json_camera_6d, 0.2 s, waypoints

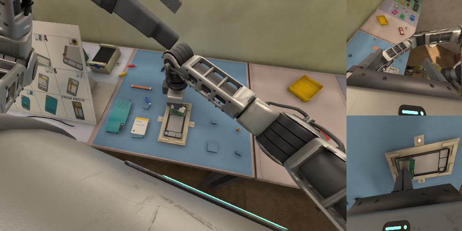R 13 -36 558, 0 50 86, -16 85 -50, 1. L -4 -144 224, 79 41 46, -6 79 -60, 110. Base. Head 22 60. Camera 502, 0 -50 -87
{"right": {"position": [0.013, -0.036, 0.558], "rotation": [0.987, 0.136, -0.082, -0.159, 0.854, -0.496], "gripper": 0.001}, "left": {"position": [-0.004, -0.144, 0.224], "rotation": [0.611, -0.448, -0.653, -0.064, 0.794, -0.605], "gripper": 0.110}, "base": [0.000, 0.000, 0.000], "head": [0.384, 1.047]}

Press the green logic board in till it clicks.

{"right": {"position": [0.014, -0.035, 0.559], "rotation": [0.998, 0.049, -0.032, -0.059, 0.864, -0.501], "gripper": 0.000}, "left": {"position": [-0.004, -0.144, 0.224], "rotation": [0.611, -0.448, -0.653, -0.064, 0.794, -0.605], "gripper": 0.110}, "base": [0.000, 0.000, 0.000], "head": [0.382, 1.046]}
